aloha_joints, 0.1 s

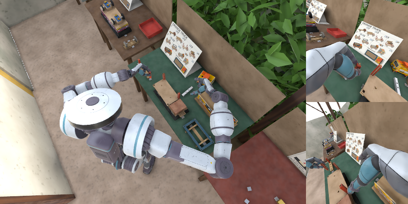R joints -2 68 11 110 107 -45 16, 568 -397 240, 0 76 -64, 100 0 1, 79, tips 21 -10 153, 22 125 154, 8 54 93. L joints 47 44 -56 119 22 -48 99, 642 3 156, 15 -73 -66, -98 -20 0, 1, tips 21 -42 153, 24 -73 155, 9 -56 79. Torso joints 543. Base. Camera -184 -426 1574, 37 20 -91, 30 -95 -9
[0.824, 0.771, -0.980, 2.073, 0.385, -0.833, 1.726, 0.01, 0.021, -0.042, 0.153, 0.024, -0.073, 0.155, 0.009, -0.056, 0.079, -0.036, 1.179, 0.194, 1.919, 1.865, -0.783, 0.281, 0.67, 0.021, -0.010, 0.153, 0.022, 0.125, 0.154, 0.008, 0.054, 0.093, 0.543, 0.000, 0.000, 0.000]

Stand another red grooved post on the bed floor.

[0.944, 0.825, -1.085, 2.033, 0.641, -0.670, 1.518, 0.00, 0.024, -0.058, 0.148, 0.027, -0.056, 0.149, 0.009, -0.056, 0.078, -0.037, 1.180, 0.197, 1.920, 1.866, -0.783, 0.281, 0.67, 0.021, -0.010, 0.153, 0.022, 0.126, 0.154, 0.009, 0.054, 0.093, 0.542, 0.000, 0.000, 0.000]
